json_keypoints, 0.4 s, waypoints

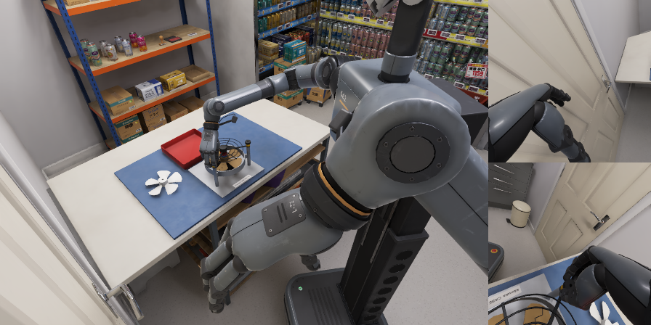R 506 -338 165, -1 -1 -100, 38 93 -1, 15, tips 17 29 123, 25 59 124, 6 62 125, -13 42 57. L 428 417 615, 0 0 -100, -100 0 0, 96, tips 17 13 122, 29 -106 123, 6 -107 125, -18 -107 121. Base. Camera 459 601 946, -6 -76 -65, -99 12 -5
{"right": {"points": [507.3, -337.0, 284.8, 499.7, -354.2, 164.9, 513.0, -321.6, 164.6], "thumb": [17.5, 28.7, 123.2], "index": [24.6, 58.6, 123.7], "middle": [5.6, 62.1, 124.8], "ring": [-13.5, 42.1, 56.7]}, "left": {"points": [427.9, 416.6, 735.2, 370.1, 416.5, 615.1, 486.1, 416.6, 615.3], "thumb": [16.9, 12.7, 121.9], "index": [29.1, -106.0, 123.5], "middle": [5.6, -106.9, 124.6], "ring": [-18.0, -107.0, 121.0]}, "base": [0.0, 0.0, 0.000]}

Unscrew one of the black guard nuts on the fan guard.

{"right": {"points": [508.3, -340.9, 285.7, 511.9, -350.5, 165.7, 502.7, -332.0, 165.8], "thumb": [17.7, 45.5, 118.4], "index": [24.6, 52.9, 121.8], "middle": [5.6, 51.8, 120.7], "ring": [-13.5, 43.2, 56.6]}, "left": {"points": [429.1, 415.9, 735.1, 371.1, 415.9, 615.1, 487.1, 415.9, 615.1]}, "base": [0.0, 0.0, -0.001]}
